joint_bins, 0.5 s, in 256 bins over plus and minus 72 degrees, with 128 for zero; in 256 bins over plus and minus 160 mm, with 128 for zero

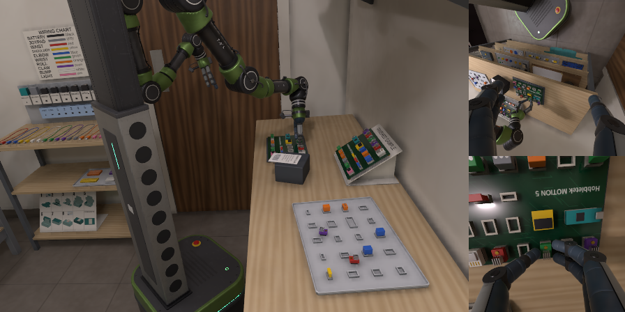R joints -2 28 50 -25 -105 -44, 577 -246 45, 4 4 -100, 70 71 6, 18, tips 0 -18 145, 12 16 147, -12 16 146. L joints 6 -3 130 0 -101 -132, 442 190 270, 0 -48 -88, 68 64 -36, 126, tips 0 75 145, 12 -74 147, -12 -74 147. Torso joints 754. Base. Camera -517 -1173 679, 54 71 -44, 76 -64 -10

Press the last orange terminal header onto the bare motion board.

140 107 167 129 123 126 46 128 126 129 128 130 128 128 130 128 128 128 128 128 128 128 255 128 128 128 128 128 128 128 128 128 128 128 128 128
